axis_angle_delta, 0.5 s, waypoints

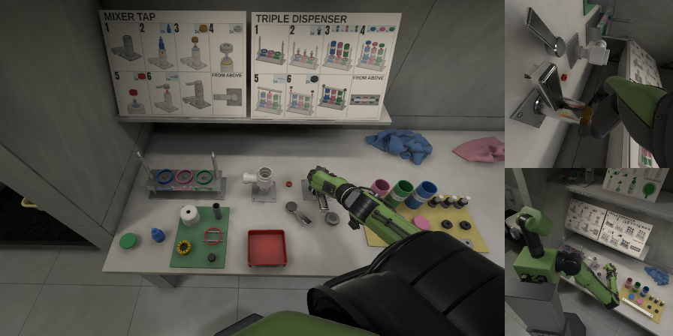R 454 -451 115, 67 -57 -47, 65 76 0, 28, tips 15 17 124, 15 77 125, 6 43 70, -10 40 62. Base. Head -25 53. Camera 117 -32 787, 55 -25 -80, -42 -91 0

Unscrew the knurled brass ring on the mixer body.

position: 0.3 0.0 0.2; rotation: 0.43 0.34 -0.84 24.0; gripper: 2.9; thumb: 0.0 -0.1 0.0; index: 0.0 0.0 0.0; middle: 0.0 0.0 0.4; ring: 0.0 0.0 0.4
base: 0.0 0.0 0.0
